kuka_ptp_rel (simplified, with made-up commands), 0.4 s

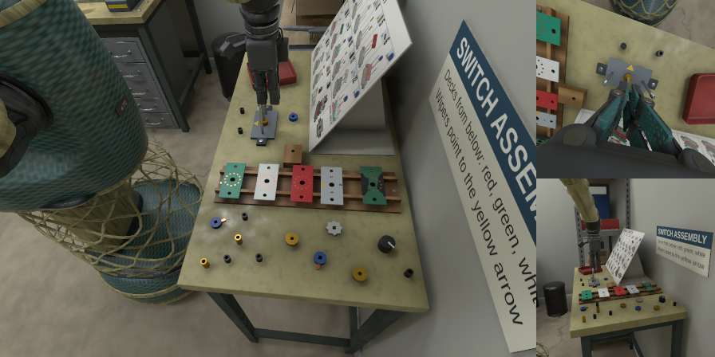R joints 139 22 52 120 -53 -59 74, 567 3 95, -1 0 -100, 5 100 0, 5. Torso joints 427. Camera 642 -550 521, -11 59 -80, 99 7 -8

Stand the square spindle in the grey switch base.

PTP_REL {A1 -0.75, A2 -0.28, A3 -0.43, A4 0.25, A5 -0.94, A6 0.87, A7 0.56}
GRIP(0.0)
